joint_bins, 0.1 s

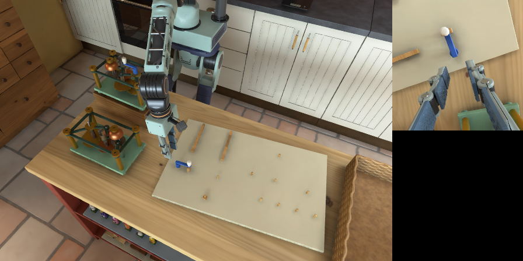R joints -18 62 3 51 3 65 -73, 661 254 934, 0 11 -99, 100 3 1, 32. Torso joints 402. Base. Camera 1120 558 1703, -58 -26 -77, -42 91 1

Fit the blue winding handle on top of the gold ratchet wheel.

127 132 129 125 127 128 125 59 128 128 128 128
